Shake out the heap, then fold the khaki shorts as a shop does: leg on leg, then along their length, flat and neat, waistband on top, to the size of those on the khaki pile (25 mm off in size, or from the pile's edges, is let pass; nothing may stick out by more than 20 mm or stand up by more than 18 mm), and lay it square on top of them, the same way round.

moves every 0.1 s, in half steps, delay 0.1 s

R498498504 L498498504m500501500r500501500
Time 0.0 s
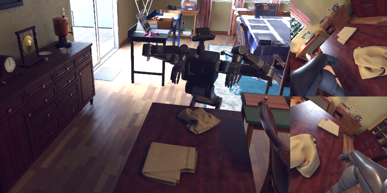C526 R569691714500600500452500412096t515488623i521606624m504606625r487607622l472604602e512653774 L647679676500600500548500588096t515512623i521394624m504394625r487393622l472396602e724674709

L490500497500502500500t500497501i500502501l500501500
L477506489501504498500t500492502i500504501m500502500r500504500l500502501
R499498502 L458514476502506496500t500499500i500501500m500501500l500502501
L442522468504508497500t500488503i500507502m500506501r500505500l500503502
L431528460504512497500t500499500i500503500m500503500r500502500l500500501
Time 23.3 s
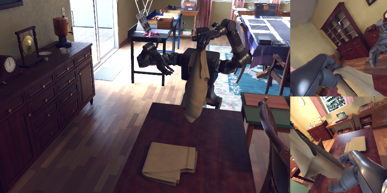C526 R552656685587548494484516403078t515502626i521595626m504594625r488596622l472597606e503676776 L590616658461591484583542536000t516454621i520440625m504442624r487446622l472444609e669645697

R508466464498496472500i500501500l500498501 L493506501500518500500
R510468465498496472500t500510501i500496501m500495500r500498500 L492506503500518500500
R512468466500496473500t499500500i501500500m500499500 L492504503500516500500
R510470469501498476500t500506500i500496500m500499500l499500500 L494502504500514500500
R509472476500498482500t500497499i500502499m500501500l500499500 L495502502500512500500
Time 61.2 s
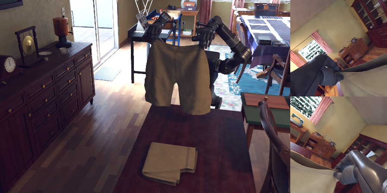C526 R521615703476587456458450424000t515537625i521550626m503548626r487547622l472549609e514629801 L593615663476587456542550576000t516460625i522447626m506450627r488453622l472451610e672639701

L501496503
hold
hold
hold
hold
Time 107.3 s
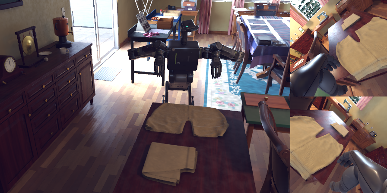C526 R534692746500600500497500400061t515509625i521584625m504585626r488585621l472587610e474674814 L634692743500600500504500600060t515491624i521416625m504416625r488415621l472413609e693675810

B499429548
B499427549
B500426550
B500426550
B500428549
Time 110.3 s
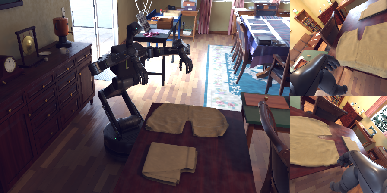C526 R500692705500600500558500419061t515509625i521584625m504585626r488585621l472587610e412674722 L581692763500600500442500581060t515491624i521416625m504416625r488415621l472413609e589675852

B509434544
B509432546
B510429548
B510428549
B510426550
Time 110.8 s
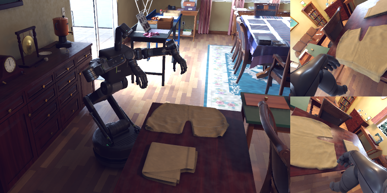C526 R498692689500600500571500429061t515509625i521584625m504585626r488585621l472587610e409674690 L569692760500600500429500571060t515491624i521416625m504416625r488415621l472413609e561675848

B510426551
B511424551
B511425551
B511425551
B511425551
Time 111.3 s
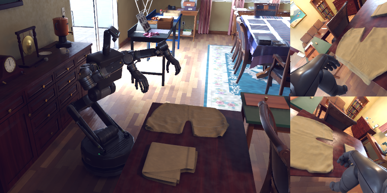C526 R500692671500600500582500443061t515509625i521584625m504585626r488585621l472587610e412674656 L556692753500600500418500557060t515491624i521416625m504416625r488415621l472413609e533675839

B510427549
B510429548
B509431547
B509434545
B508437543
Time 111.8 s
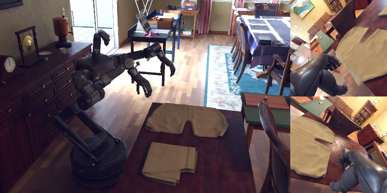C526 R504692654500600500591500458061t515509625i521584625m504585626r488585621l472587610e420674624 L546692744500600500409500542060t515491624i521416625m504416625r488415621l472413609e508675826

B508440541
B507445537
B507448535
B506452532
B505457529
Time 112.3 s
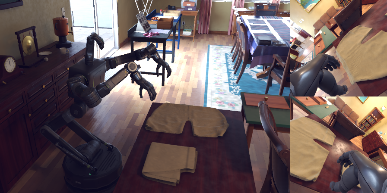C526 R510692641500600500596500471061t515509625i521584625m504585626r488585621l472587610e430674601 L538692737500600500404500529060t515491624i521416625m504416625r488415621l472413609e490675812

B504463525
B504468522
B503474518
B502480514
B502486510
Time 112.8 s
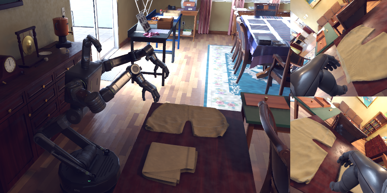C526 R514692634500600500598500479061t515509625i521584625m504585626r488585621l472587610e436674590 L535692732500600500402500521060t515491624i521416625m504416625r488415621l472413609e482675805

B501491506
hold
hold
hold
hold
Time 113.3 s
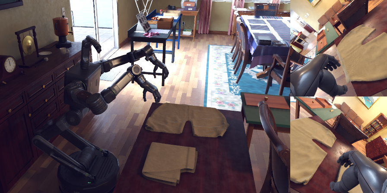C526 R515692633500600500598500481061t515509625i521584625m504585626r488585621l472587610e437674587 L534692731500600500402500519060t515491624i521416625m504416625r488415621l472413609e480675803

hold
hold
hold
hold
R497506501502496496500
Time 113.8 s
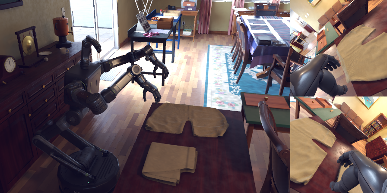C526 R515692633500600500598500481061t515509625i521584625m504585626r488585621l472587610e437674587 L534692731500600500402500519060t515491624i521416625m504416625r488415621l472413609e480675803

R495514502502490492500
R490524502503484490500
R490530502504478487500
R490538502505476485500
R490540502504474482500
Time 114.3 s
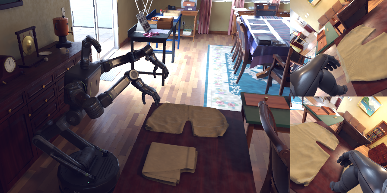C526 R514699634510599504599491495061t515509625i521584625m504585626r488585621l472587610e431681582 L534692731500600500402500520060t515491624i521416625m504416625r488415621l472413609e480675803

R489540504504474482500
R489542504505474480500
R489542504506474483500
R489542504506472483500
R491542505506472483500
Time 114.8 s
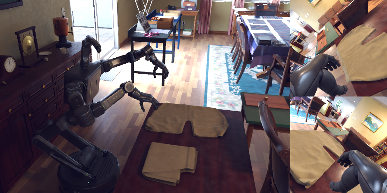C526 R512709635522597511596477515061t515509625i521584625m504585626r488585621l472587610e421689577 L534692731500600500402500519060t515491624i521416625m504416625r488415621l472413609e480675803

R491542505505472480500
R489542504505474480500
R489542504506474483500
R489542504506474483500
R492542503506472483500
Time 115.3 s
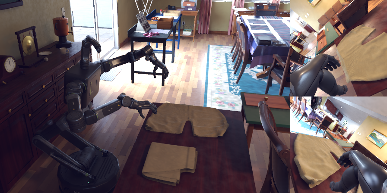C526 R510721636534591523583460537061t515509625i521584625m504585626r488585621l472587610e409696573 L534692731500600500402500519060t515491624i521416625m504416625r488415621l472413609e480675803

R492542503504472482500
R492542503504474482500
R492540503504476482500
R492536503503478484500e492528503
R495528502504480487500e496530505
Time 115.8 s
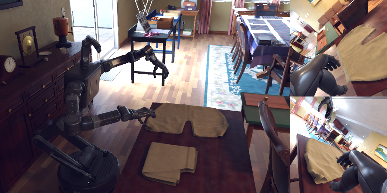C526 R509730637540585534568447551061t515509625i521584625m504585626r488585621l472587610e405700573 L534692731500600500402500519060t515491624i521416625m504416625r488415621l472413609e480675803

R496520503503486490500
R496510503501492494500
hold
hold
hold
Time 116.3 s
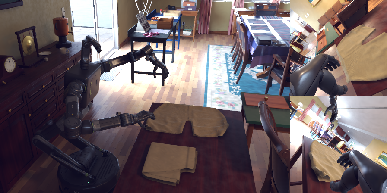C526 R509734637542582539560443555061t515509625i521584625m504585626r488585621l472587610e404705574 L534692731500600500402500520060t515491624i521416625m504416625r488415621l472413609e480675803

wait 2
R504504502
R507510503
R513518506
R516520508
R517524510
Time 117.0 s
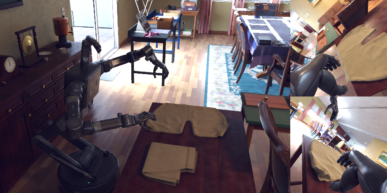C526 R511738638542582539560443555061t515509625i521584625m504585626r488585621l472587610e407708575 L534692731500600500402500519060t515491624i521416625m504416625r488415621l472413609e480675803

R516522512
R515520516
R513516519
R513514519
R511510523
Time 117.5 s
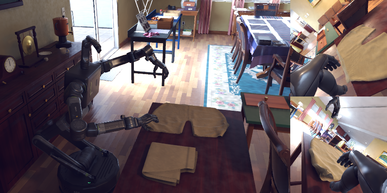C526 R515743642542582539560443555061t515509625i521584625m504585626r488585621l472587610e411712577 L534692731500600500402500520060t515491624i521416625m504416625r488415621l472413609e480675803

R510506529
R508502535
R500502531
R492502525
R480502519e497488496
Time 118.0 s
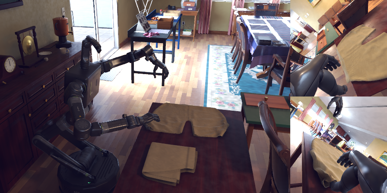C526 R517745649542582539560443556061t515509625i521584625m504585626r488585621l472587610e415712579 L534692731500600500402500519060t515491624i521416625m504416625r488415621l472413609e480675803

R468502516e488486492
R467500509e483488490
R471500501e482494491
R476498491e477498493
R476496480e472500493
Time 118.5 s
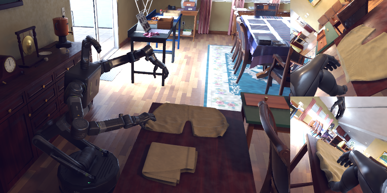C526 R510746650542582539560443555061t515509625i521584625m504585626r488585621l472587610e411709576 L534692731500600500402500519060t515491624i521416625m504416625r488415621l472413609e480675803

R478494476e472500493
R481492475e474502494
R485486480e480496495
R487482481e483492494
R488474483e486486493
